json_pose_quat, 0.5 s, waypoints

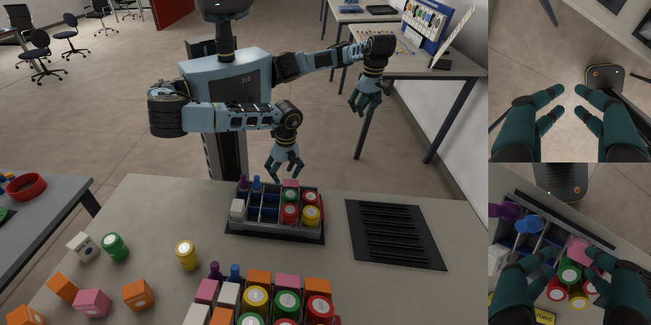R 397 30 136, 0 0 -100, 9 100 0, 43, tips 19 -30 131, 19 30 131, -19 30 131, -19 -30 131. L 331 402 230, 0 0 -100, -10 -100 0, 14, tips 18 15 131, 19 -15 131, -19 -16 131, -19 15 131. Base. Camera 885 -304 703, -70 28 -66, 43 90 -6
{"right": {"position": [0.397, 0.030, 0.136], "rotation": [0.002, -0.046, -0.999, -0.001], "gripper": 0.043, "thumb": [0.019, -0.030, 0.131], "index": [0.019, 0.030, 0.131], "middle": [-0.019, 0.030, 0.131], "ring": [-0.019, -0.030, 0.131]}, "left": {"position": [0.331, 0.402, 0.230], "rotation": [0.000, 0.999, -0.049, 0.000], "gripper": 0.014, "thumb": [0.018, 0.015, 0.131], "index": [0.019, -0.015, 0.131], "middle": [-0.019, -0.016, 0.131], "ring": [-0.019, 0.015, 0.131]}, "base": [0.000, 0.000, 0.000]}

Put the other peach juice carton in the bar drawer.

{"right": {"thumb": [0.019, -0.030, 0.132], "middle": [-0.019, 0.031, 0.131], "ring": [-0.019, -0.031, 0.131]}, "left": {"position": [0.332, 0.402, 0.230], "rotation": [0.000, 0.999, -0.049, -0.001], "middle": [-0.019, -0.015, 0.131]}, "base": [-0.006, -0.090, 0.218]}
